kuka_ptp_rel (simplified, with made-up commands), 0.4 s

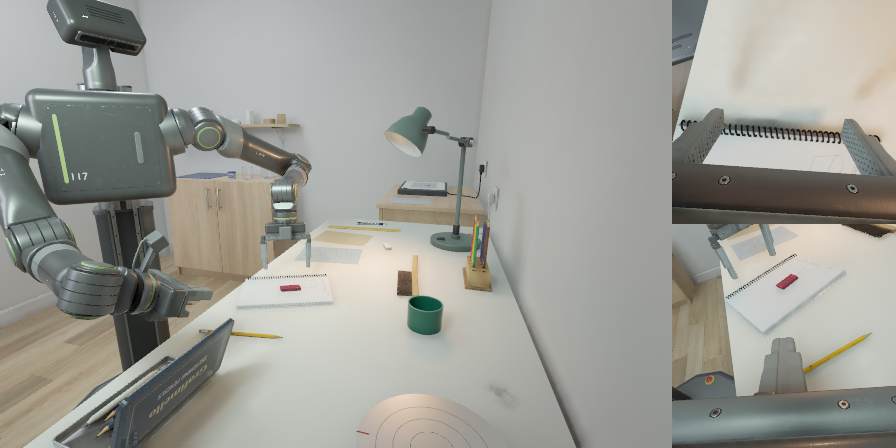R joints 49 -14 46 60 -102 96, 509 150 104, -50 76 -42, 86 49 -13, 0. L joints -27 65 133 54 -78 10, 273 403 37, 12 -5 -99, 37 93 0, 110. Torso joints 652. Camera 1173 82 406, -85 46 -26, 47 88 0

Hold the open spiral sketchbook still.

R: PTP_REL {A1 0.08, A2 0.01, A3 -0.15, A4 0.01, A5 0.06, A6 -0.05}
L: PTP_REL {A1 3.31, A2 -8.15, A3 -3.02, A4 -3.82, A5 -5.17, A6 -5.03}
